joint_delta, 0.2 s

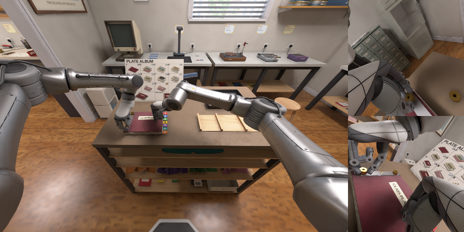R joints 72 31 -64 86 -118 51 -146, 634 108 43, 0 19 -98, 76 63 12, 0, tips 22 48 87, 18 55 135, 7 47 80, -11 44 72. L joints 89 53 -91 94 122 -102 -141, 571 258 53, 0 -1 -100, 96 -28 0, 14, tips 16 -33 134, 26 -64 135, 7 -62 135, -11 -46 60. Torso joints 691. Base. Head 0 42. Camera 138 -1 516, 74 0 -67, 0 -100 0

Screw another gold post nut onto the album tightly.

R496497496494500499497500t500500501i498507501m499500499r500500500 L493525505461578560650501t500500500i500500500m500500500r500500500 B500500500 E501500
